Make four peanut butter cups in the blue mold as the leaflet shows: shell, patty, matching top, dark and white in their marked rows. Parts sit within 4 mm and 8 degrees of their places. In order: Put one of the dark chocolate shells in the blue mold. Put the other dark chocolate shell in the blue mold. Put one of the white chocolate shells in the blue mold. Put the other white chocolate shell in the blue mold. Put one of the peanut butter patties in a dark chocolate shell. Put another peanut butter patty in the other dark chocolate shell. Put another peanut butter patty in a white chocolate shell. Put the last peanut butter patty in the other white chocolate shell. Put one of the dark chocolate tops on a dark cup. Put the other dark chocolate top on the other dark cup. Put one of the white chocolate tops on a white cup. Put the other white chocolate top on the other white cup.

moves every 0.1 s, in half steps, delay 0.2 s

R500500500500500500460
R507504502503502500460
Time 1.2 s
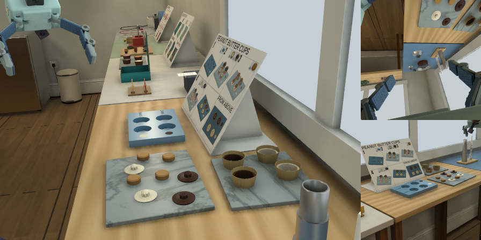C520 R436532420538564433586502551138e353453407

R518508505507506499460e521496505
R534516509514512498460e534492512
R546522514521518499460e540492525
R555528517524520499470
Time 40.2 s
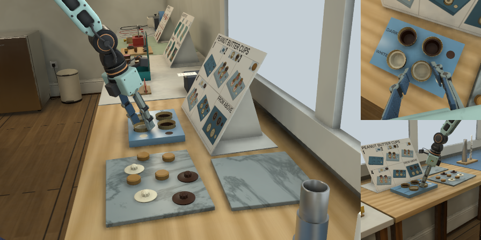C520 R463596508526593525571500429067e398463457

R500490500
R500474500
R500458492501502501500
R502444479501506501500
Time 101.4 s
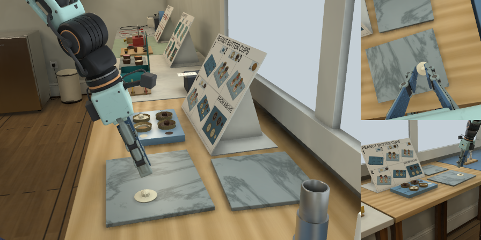C520 R472585418528596504515500401023e393454432

hold
R500516500499500499508
R500532500
R503540500
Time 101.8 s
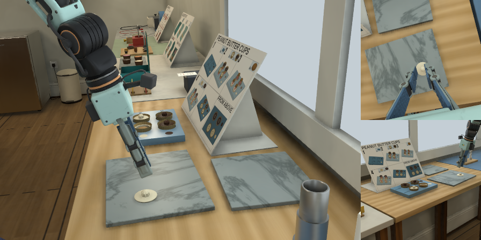C520 R472586418529596504514500401023e394454432

R503540500
R500536500
R500528500499500499500
R500520500
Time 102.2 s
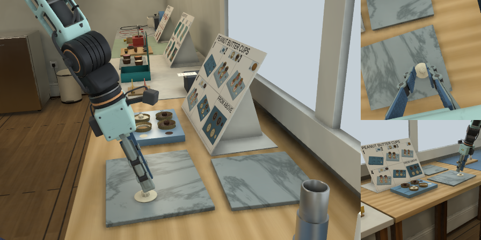C520 R472595418529596504514500401031e402457432

R500514500
hold
hold
hold
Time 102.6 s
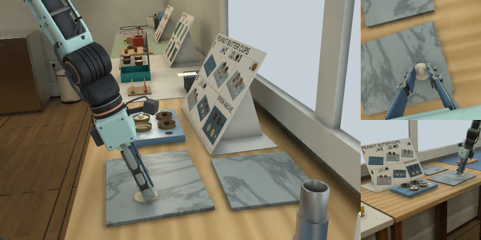C520 R472599418529596503514499401031e404458432

R500500500500500500482
hold
hold
hold
hold
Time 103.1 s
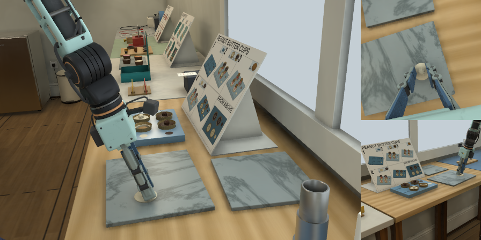C520 R472598418529596503514499401020e404458432

hold
R500500500500500500497
R500500500500500500497
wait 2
R500480500
R498458504503500500500
R495440524503496500500
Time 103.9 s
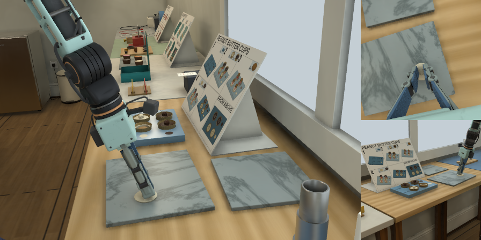C520 R472597418529596503514499401016e403457432

R493436548501492501500
R491450578499490501500
R489472599499486501500
R488486610500484500500
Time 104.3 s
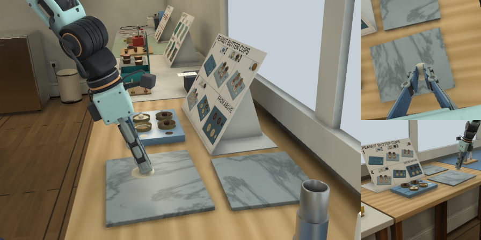C520 R471584428529596506519500402016e390453433

R488490610500484500500
R488492610500484500500e491502531
R488496610501482501500e495504535
R487500611501482501500
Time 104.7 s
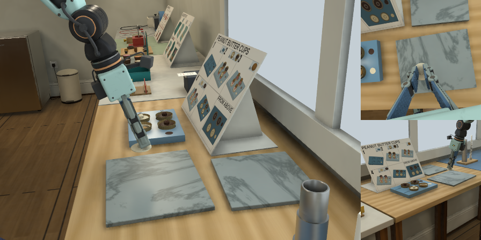C520 R469582452528596508530499405016e386453437

R489500607503484500500
R489500607501484499500
R489502607501484499500
R489506607501484501500
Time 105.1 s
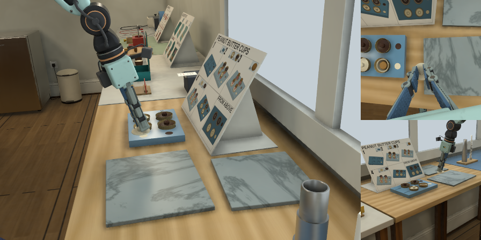C520 R467582477526596512542500409016e386455446

R489508607501484501500
R489506593501484499500
R491504578501488499500
R494504558503492500500
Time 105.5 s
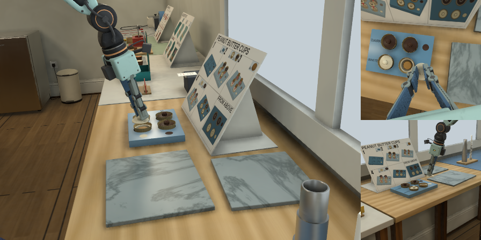C520 R464583499525596515553500415016e387459457

R498504538503494500500
R498502518
hold
hold
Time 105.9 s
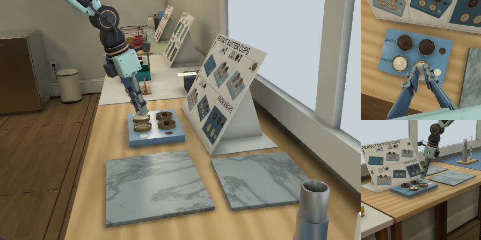C520 R463584509524596517557500418016e388461461

hold
R503512500500498500500
R504526502499498499500
R504530502
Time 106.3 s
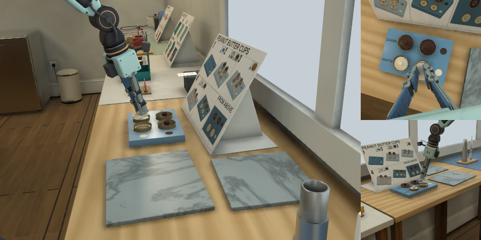C520 R463585509524596517557501418016e388461461

R501528501
R500522500
R500520500
R500514500
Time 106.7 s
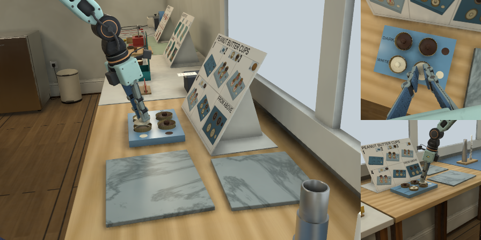C520 R464591509524596517557500418016e391464464

R500510500
R500506500
hold
hold
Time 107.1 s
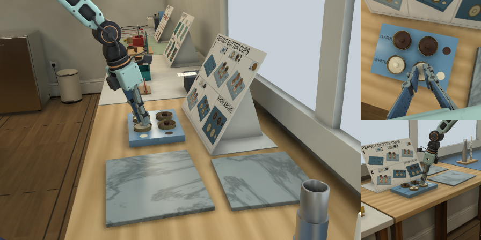C520 R464594509524596517557500418016e392464465

hold
R500500500499500501508
hold
R500500500500500500500
Re496500504
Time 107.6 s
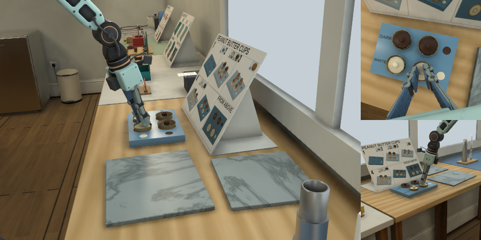C520 R464594509524596516558500418023e392465465

R500494500
R500486500
R500476500
R500468500
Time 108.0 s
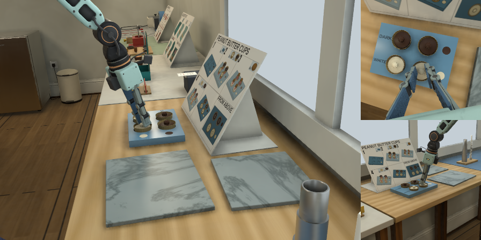C520 R464593509524596516558500418024e391464465

R500472500
R500486500
hold
hold
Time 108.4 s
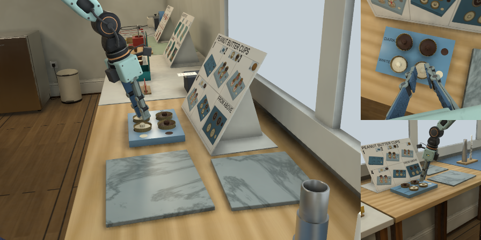C520 R464587509524596517558500418024e389462463

hold
R499478499500500500540
R497454497501500499540
R492436494501500499540
